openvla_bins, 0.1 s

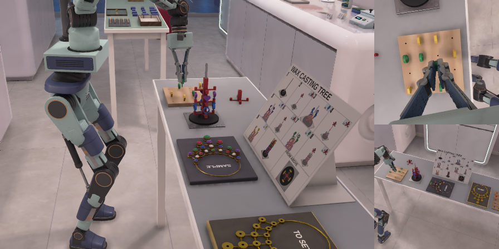R -21 -196 1717, 6 98 18, -95 11 -30, 6. Base. Camera 658, 3 -90 -43

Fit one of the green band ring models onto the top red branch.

130 128 115 129 115 122 8 128 128 128
